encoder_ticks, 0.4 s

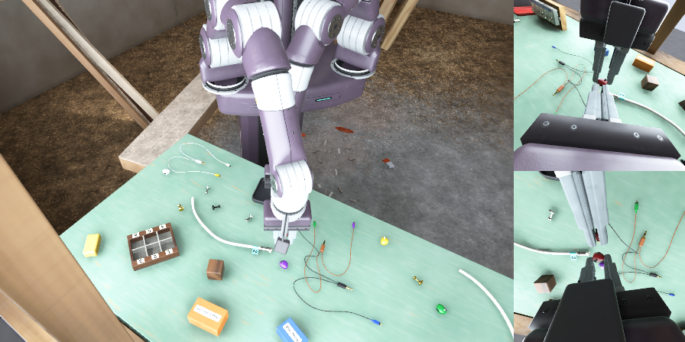R joints -7 36 39 65 3 47 -163, 487 -129 67, -12 2 -99, 20 98 0, 20. L joints -56 21 80 64 51 -54 167, 433 -112 77, 88 -18 -43, -20 -98 0, 5. Torso joints 716. Camera 916 -283 734, -69 15 -71, 21 98 0
1968,2455,2496,2786,2081,2579,190,20,1411,2284,2954,2777,2628,1433,3947,5,716

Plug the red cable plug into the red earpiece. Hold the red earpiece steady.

1968,2454,2496,2787,2081,2579,190,0,1429,2312,2933,2750,2621,1450,3931,0,716
